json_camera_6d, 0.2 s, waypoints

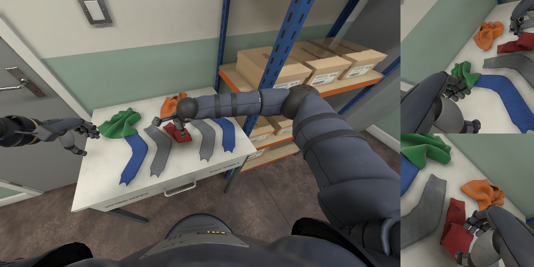R -92 -14 624, 3 65 76, -43 -67 60, 42, tips 15 18 124, 21 75 125, 4 75 126, -13 76 121, -28 78 109. L -365 33 438, 0 62 79, -7 78 -62, 50, tips 15 -14 125, 21 -79 126, 3 -79 125, -13 -80 122, -28 -82 109. Base. Head -5 52. Camera 1358, 0 -62 -79
{"right": {"position": [-0.092, -0.014, 0.624], "rotation": [-0.902, 0.343, -0.263, -0.431, -0.674, 0.600], "gripper": 0.042, "thumb": [0.015, 0.018, 0.124], "index": [0.021, 0.075, 0.125], "middle": [0.004, 0.075, 0.126], "ring": [-0.013, 0.076, 0.121], "little": [-0.028, 0.078, 0.109]}, "left": {"position": [-0.365, 0.033, 0.438], "rotation": [0.998, 0.052, -0.044, -0.068, 0.783, -0.618], "gripper": 0.050, "thumb": [0.015, -0.014, 0.125], "index": [0.021, -0.079, 0.126], "middle": [0.003, -0.079, 0.125], "ring": [-0.013, -0.080, 0.122], "little": [-0.028, -0.082, 0.109]}, "base": [0.000, 0.000, 0.000], "head": [-0.088, 0.907]}

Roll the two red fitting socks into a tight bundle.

{"right": {"position": [-0.089, 0.000, 0.635], "rotation": [-0.933, 0.284, -0.222, -0.361, -0.733, 0.577], "gripper": 0.042, "thumb": [0.015, 0.019, 0.124], "index": [0.021, 0.075, 0.125], "middle": [0.004, 0.075, 0.126], "ring": [-0.012, 0.076, 0.121], "little": [-0.028, 0.078, 0.109]}, "left": {"position": [-0.365, 0.033, 0.439], "rotation": [0.998, 0.052, -0.044, -0.068, 0.783, -0.618], "gripper": 0.050, "thumb": [0.015, -0.013, 0.125], "index": [0.021, -0.079, 0.126], "middle": [0.003, -0.079, 0.125], "ring": [-0.013, -0.080, 0.122], "little": [-0.028, -0.082, 0.109]}, "base": [0.000, 0.000, 0.000], "head": [-0.086, 0.907]}
